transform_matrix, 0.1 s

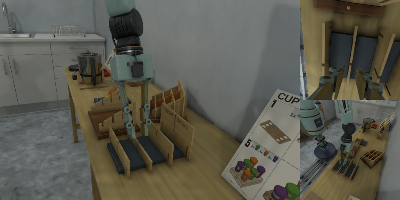R 755 -329 93, 1 -34 -94, 100 1 0, 30. Base. Camera 533 -879 440, 39 84 -38, 91 -41 4
matrix: -0.006 1.000 0.007 0.755 0.939 0.008 -0.345 -0.329 -0.345 0.005 -0.939 0.093; gripper: 0.030
base: 0.000 0.000 0.000

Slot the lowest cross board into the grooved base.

matrix: -0.007 1.000 0.009 0.756 0.938 0.009 -0.346 -0.329 -0.346 0.006 -0.938 0.086
